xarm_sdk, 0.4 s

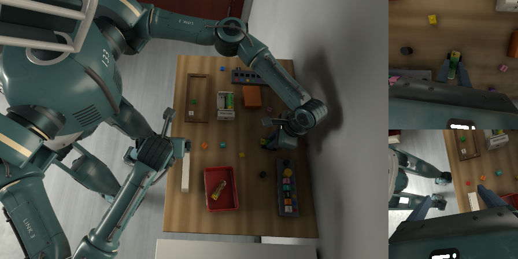R 312 1 122, -20 45 -87, 91 42 1, 110. L 583 191 26, -21 -6 -98, -23 97 -1, 20. Base. Camera 513 -245 841, -19 40 -90, 89 46 2
right.set_servo_cartesian([311.7, 0.5, 122.0, 179.6, -29.9, 114.8])
right.set_gripper_position(850)
left.set_servo_cartesian([583.3, 191.4, 25.8, -179.4, -12.7, -166.6])
left.set_gripper_position(152)
base.move(0.0, 0.0, 0.0)

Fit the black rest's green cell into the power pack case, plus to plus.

right.set_servo_cartesian([311.6, 0.5, 122.0, 179.6, -29.9, 114.8])
left.set_servo_cartesian([583.3, 191.3, 28.3, -179.4, -12.6, -166.6])
left.set_gripper_position(0)
base.move(0.0, -0.2, 0.0)
